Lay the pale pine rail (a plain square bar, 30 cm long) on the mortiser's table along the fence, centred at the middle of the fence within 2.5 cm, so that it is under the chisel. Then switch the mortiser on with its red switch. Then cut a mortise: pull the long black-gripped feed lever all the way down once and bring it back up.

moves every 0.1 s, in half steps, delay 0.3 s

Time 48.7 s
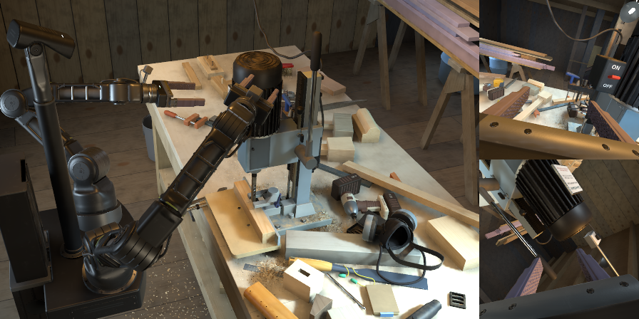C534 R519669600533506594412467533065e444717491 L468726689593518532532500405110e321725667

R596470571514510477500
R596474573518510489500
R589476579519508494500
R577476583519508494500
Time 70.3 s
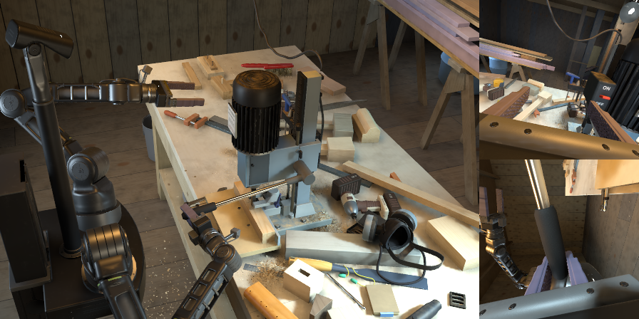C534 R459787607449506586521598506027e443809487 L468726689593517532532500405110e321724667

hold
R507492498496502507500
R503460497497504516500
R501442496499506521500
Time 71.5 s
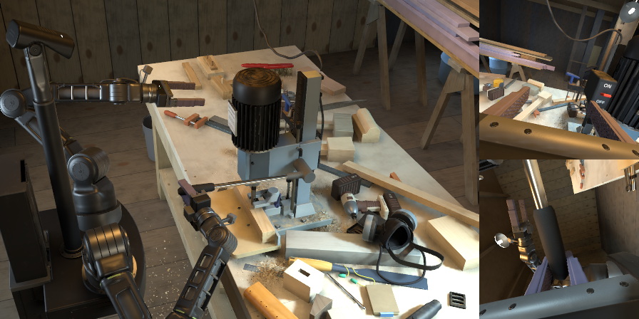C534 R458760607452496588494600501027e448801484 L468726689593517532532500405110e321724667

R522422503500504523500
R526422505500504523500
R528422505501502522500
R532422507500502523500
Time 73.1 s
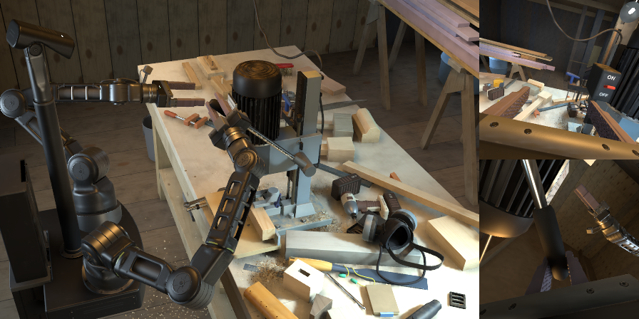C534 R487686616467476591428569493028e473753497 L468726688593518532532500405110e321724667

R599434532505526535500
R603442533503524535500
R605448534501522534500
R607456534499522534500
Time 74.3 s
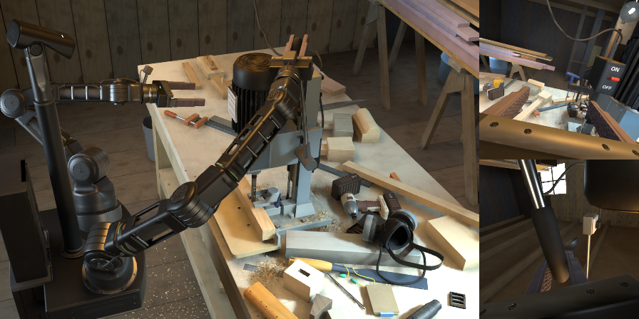C534 R549651637530472591406509533027e472717534 L468726689593518532532500405110e321724667

R513508505501508504500
hold
hold
R499508502499504502538
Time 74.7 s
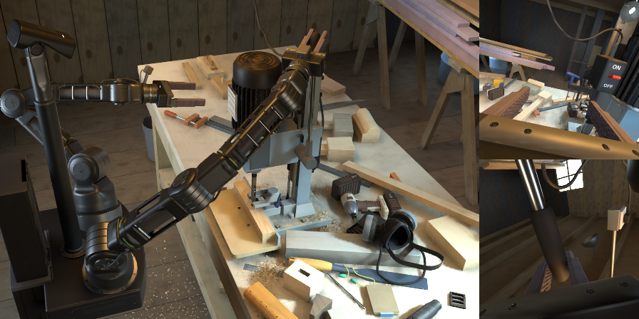C534 R558650639540472587409502542028e471716541 L469726689593518532532500405110e321724667

hold
hold
hold
hold
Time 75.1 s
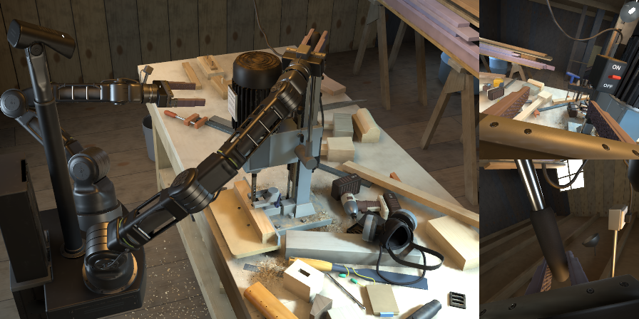C534 R558650639540471587410502543027e471716541 L469726689593518532532500405110e321724667

hold
R499498496
hold
hold
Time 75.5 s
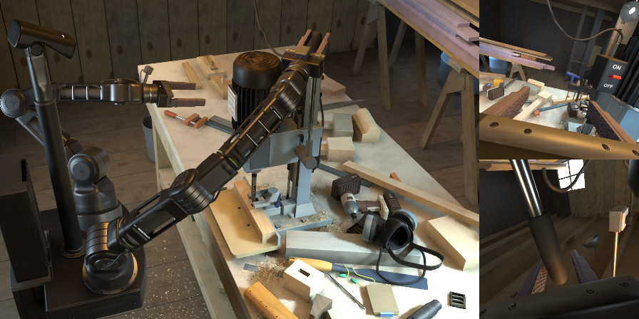C534 R558651640541472587410501543049e471716540 L469726689593518532532500405110e321724667

R485498470
R467498430
R459500404
R455504402
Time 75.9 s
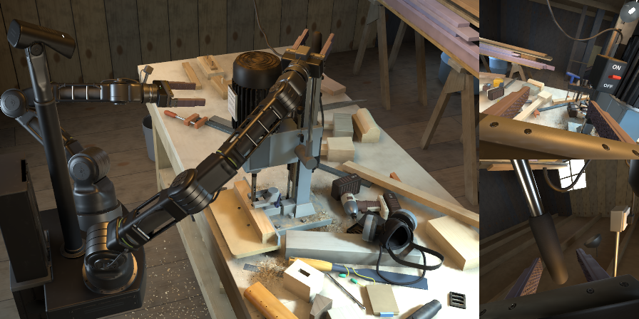C534 R558651639542472586410501544065e471716540 L469726689593518532532500405110e321724667

R458506407
R459506408
R460508406
R461510404
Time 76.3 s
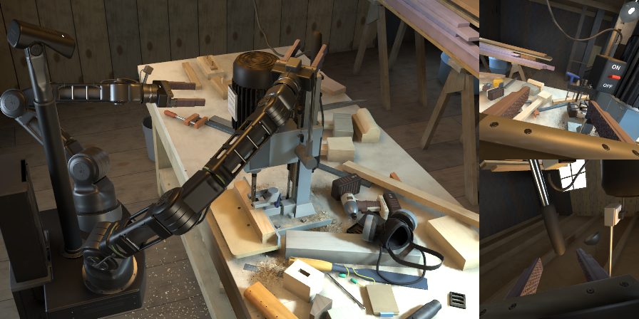C534 R548652617543472586411501545065e462714513 L469726689593518531532500405110e321724667

R463510403
R465512404
R477508431
R489502471
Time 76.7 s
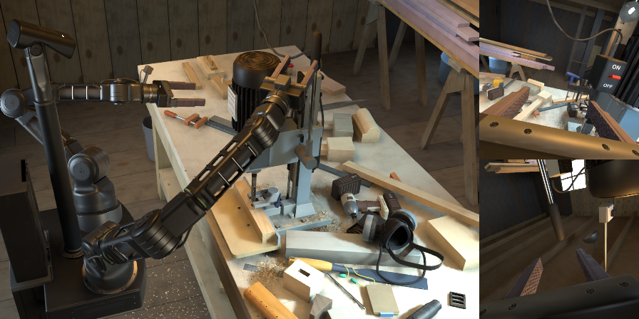C534 R541655598543472586411501545065e454716500 L469726689593518531532500405110e321724667

hold
hold
hold
hold
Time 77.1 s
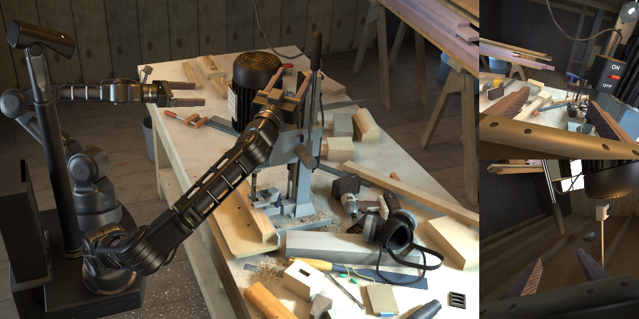C534 R537656587542472586410501544065e447720491 L468726688593518532532500405110e321724667

hold
R501498498
hold
hold
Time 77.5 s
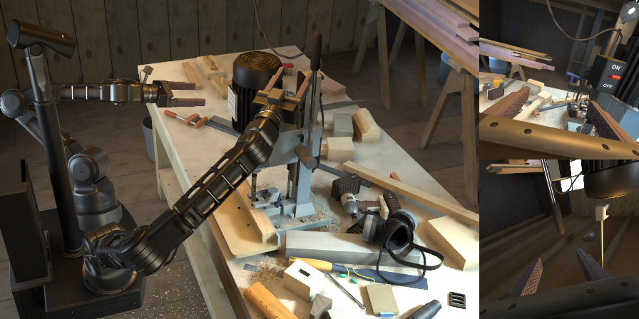C534 R537656587542472586410501544065e448720491 L468726689593518532532500405110e321724667

hold
hold
hold
hold
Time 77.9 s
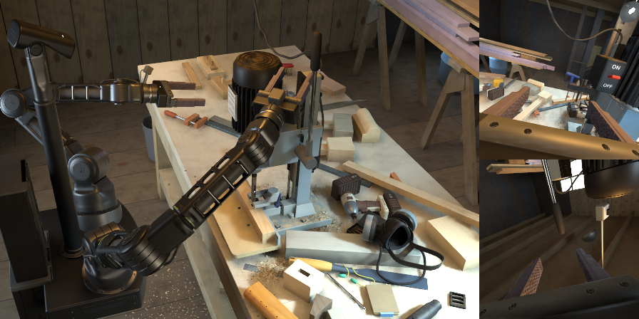C534 R538656587542472586410501544065e448720491 L468726689593518532532500405110e321724667

hold
hold
hold
hold
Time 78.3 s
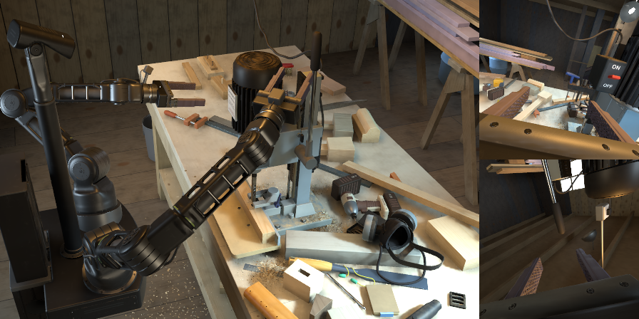C534 R538656587542472586410501544065e448720491 L468726689593518532532500405110e321724667

hold
hold
hold
hold
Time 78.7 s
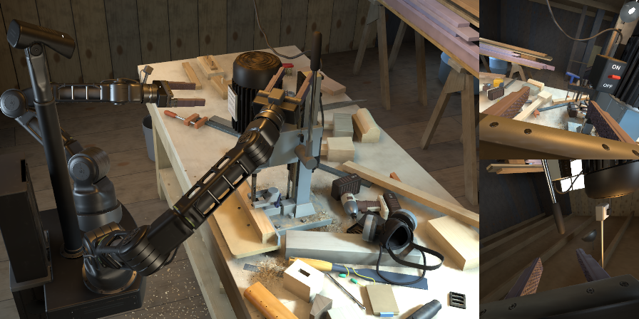C534 R538656587542472586410501544065e448720491 L468726689593518532532500405110e321724667

hold
hold
hold
hold
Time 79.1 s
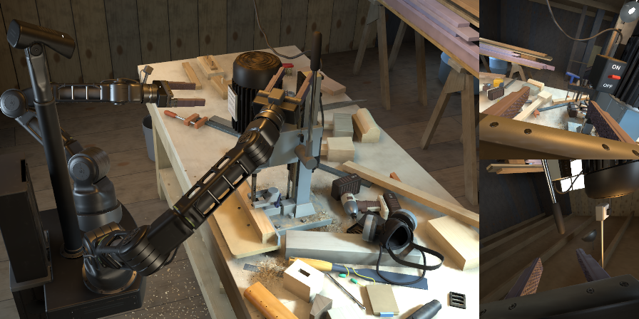C534 R538656587542472586410501544065e448720491 L468726689593518532532500405110e321724667

hold
hold
hold
hold
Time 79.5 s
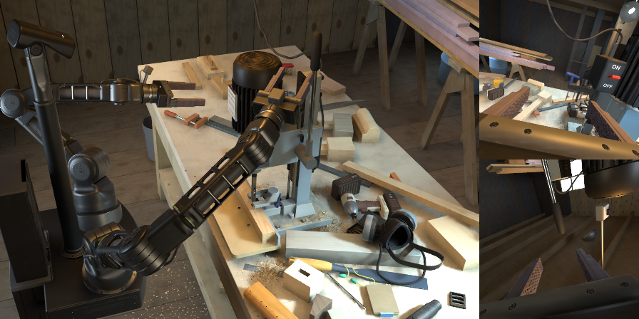C534 R538656587542472586410501544065e448720491 L468726689593518532532500405110e321724667

hold
hold
hold
hold
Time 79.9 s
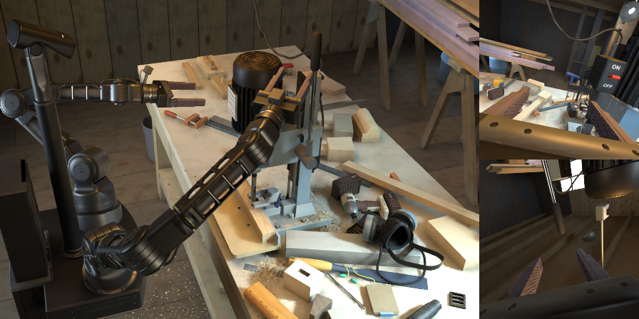C534 R538656587542472586410501544065e448720491 L468726689593518532532500405110e321724667

hold
hold
hold
hold
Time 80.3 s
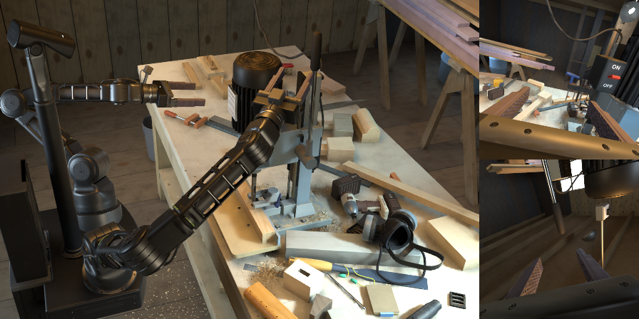C534 R538656587542472586410501544065e448720491 L468726689593518532532500405110e321724667

done
